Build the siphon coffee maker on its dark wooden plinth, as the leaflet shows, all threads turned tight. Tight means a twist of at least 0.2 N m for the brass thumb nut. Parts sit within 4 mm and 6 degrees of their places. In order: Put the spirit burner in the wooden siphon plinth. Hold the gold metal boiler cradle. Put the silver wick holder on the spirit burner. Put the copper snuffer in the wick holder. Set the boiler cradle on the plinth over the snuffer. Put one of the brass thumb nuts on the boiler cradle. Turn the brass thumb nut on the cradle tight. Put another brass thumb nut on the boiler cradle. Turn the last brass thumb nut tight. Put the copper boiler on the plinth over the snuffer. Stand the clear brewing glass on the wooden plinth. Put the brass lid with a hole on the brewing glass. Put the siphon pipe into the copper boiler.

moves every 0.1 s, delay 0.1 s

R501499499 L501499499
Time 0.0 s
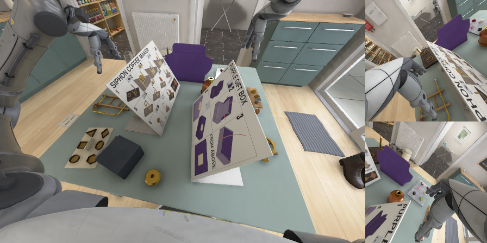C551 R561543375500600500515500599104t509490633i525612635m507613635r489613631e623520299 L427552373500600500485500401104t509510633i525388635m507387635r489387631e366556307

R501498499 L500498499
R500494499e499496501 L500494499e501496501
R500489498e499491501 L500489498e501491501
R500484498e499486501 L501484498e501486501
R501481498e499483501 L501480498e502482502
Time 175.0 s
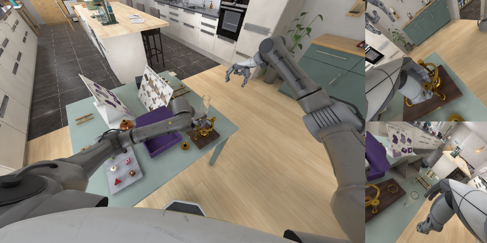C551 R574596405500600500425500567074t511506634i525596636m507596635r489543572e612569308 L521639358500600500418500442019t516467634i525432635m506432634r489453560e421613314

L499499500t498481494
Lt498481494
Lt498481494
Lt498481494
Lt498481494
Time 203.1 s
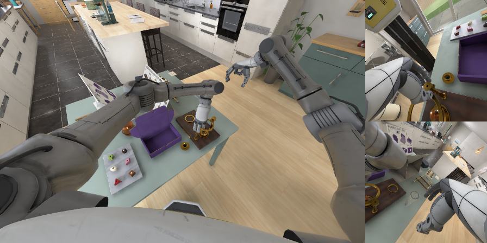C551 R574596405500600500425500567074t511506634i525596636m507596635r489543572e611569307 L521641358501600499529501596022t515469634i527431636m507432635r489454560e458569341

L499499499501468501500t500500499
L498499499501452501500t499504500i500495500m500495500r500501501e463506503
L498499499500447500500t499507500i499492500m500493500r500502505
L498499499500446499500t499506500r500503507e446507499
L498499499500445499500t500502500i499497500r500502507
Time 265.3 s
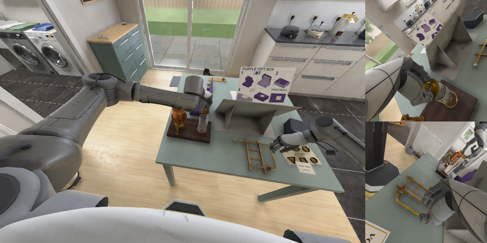C551 R636660329500600500402500519028t515528634i526573635m507573635r489543571e644585246 L531623377500600500437500423029t515472634i526428635m507428635r489453560e426563343

Lt498479494
Lt498479494
Lt498479494
Lt498479494
R499499499 Lt498479494
R498504499 Lt498479494
R498510498 Lt498479494
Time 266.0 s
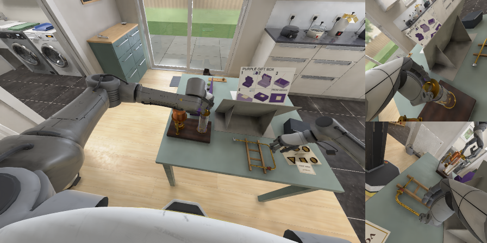C551 R636660329500600500402500519028t515528634i526573635m507573635r489543571e644585247 L532624377500600500437500423029t515472634i526428635m507428635r489453560e427564343

R498516497500501500500t500503500i500496500m500497500 Lt498479494
R498519498t501504500m500496500 Lt498479494
R498520498t500501500i500499500m500499500 Lt498479494
R499519499t500504500i500499500m500499500r500500499 Lt498479494
R499516499t500500501m500499500r500501500 Lt497479494
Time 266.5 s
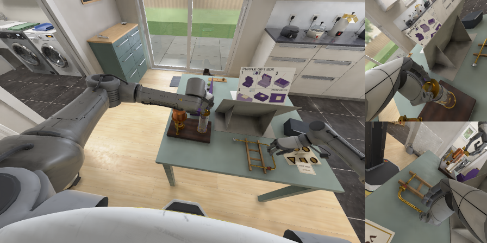C551 R636669329500600500402500520022t515531634i526569635m507570635r489543571e641590248 L532624377500600500437500423029t515472634i526428635m507428635r489453560e427564343

R499512499t500501500m500499500 Lt497479494
R499507499r500500501 Lt497479494
Lt497479494
R499499499 Lt497479494
Lt497479494
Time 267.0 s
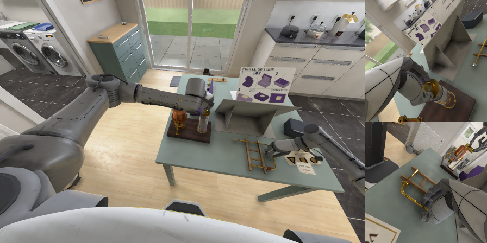C551 R636675329500600500402500520020t516532634i526569635m507569635r489543572e639593249 L532624377500600500437500423029t515472634i526428635m507428635r489453560e427564343

Rt500503500i500496500m500496500 Lt497479494
Rt501504500 Lt497479494
Ri500495500m500496500 Lt497479494i497511497
Rt500503500i500495500m500495500 Lt497479494
Rt500503500i500495500 Lt497479494m500511495
Rt500503500i500495500m500495500 Lt497479494
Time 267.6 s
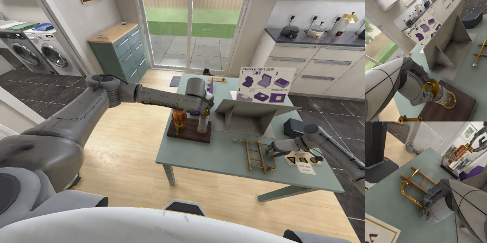C551 R636675329500600500402500520011t516536634i526563635m507564635r489543572e639593249 L532624377500600500437500423029t515472634i525428635m507428635r489453560e427564343

Rt500503500i500495500m500495500 Lt497479494i499511497
Rt500503500i500495500m500495500 Lt497479494
Rt501503501i500497500m500495500 Lt497479494
Rt500504499i499498499m499499499r500500499 Lt497479494
Rt501510497i498496498m499498498r500500497 Lt497479494
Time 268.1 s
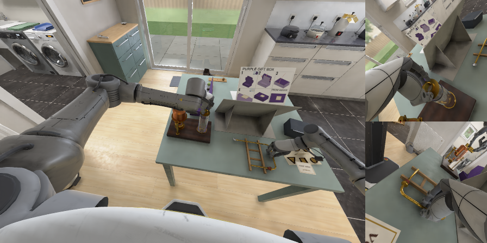C551 R636675329500600500402500520002t517539635i526557636m507557636r489543572e639593249 L532624377500600500437500423029t515472634i525428635m507428635r489453560e428564343

Rt501514494i498494497m499495496 Lt497479494
Rt501512495r500500497 Lt497479494
Rt500509497i499493498m500495499r500500497 Lt497479494
Rt500509497r500500497 Lt497479494
Rt500509497m500497499r500500497 Lt497479494
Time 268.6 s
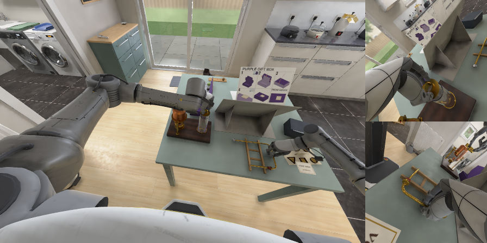C551 R636675329500600500402500520000t518545632i526556635m506554633r489543568e639593249 L532624377500600500437500423029t515472634i525428635m507428635r489453560e427564343

Rt501510496i498493497m500497498r500501497 Lt497479494
Rt501510496r500501497 Lt496479494
Rt501510497r500501497 Lt496479494
Rt500510497 Lt496479494
Rt500510497r500501498 Lt496479494
